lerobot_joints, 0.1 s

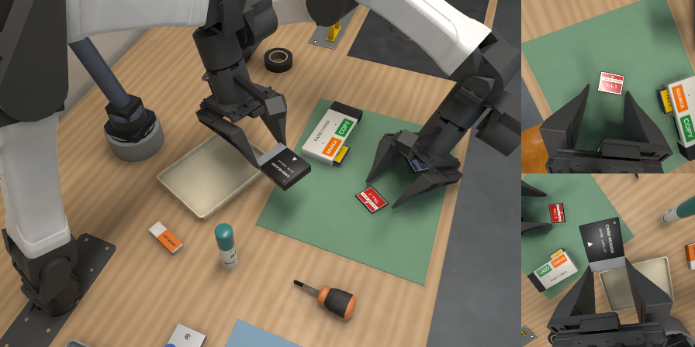R joints 70 19 92 69 110 -83, 273 -6 900, 32 -13 -94, -45 -89 -3, 54. L joints 17 60 48 82 60 70, 454 49 824, -29 -44 -85, -83 56 0, 60. Camera 452 -402 1417, -27 54 -80, 92 40 -3
{"right_j1.pos": 69.9, "right_j2.pos": 19.4, "right_j3.pos": 92.2, "right_j4.pos": 69.1, "right_j5.pos": 110.1, "right_j6.pos": -83.0, "right_grip.pos": 72, "left_j1.pos": 17.3, "left_j2.pos": 60.1, "left_j3.pos": 47.9, "left_j4.pos": 82.1, "left_j5.pos": 59.5, "left_j6.pos": 70.4, "left_grip.pos": 80}

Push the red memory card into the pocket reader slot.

{"right_j1.pos": 69.9, "right_j2.pos": 19.4, "right_j3.pos": 92.2, "right_j4.pos": 69.1, "right_j5.pos": 110.1, "right_j6.pos": -83.0, "right_grip.pos": 59, "left_j1.pos": 17.3, "left_j2.pos": 59.8, "left_j3.pos": 48.9, "left_j4.pos": 81.6, "left_j5.pos": 59.2, "left_j6.pos": 70.1, "left_grip.pos": 72}
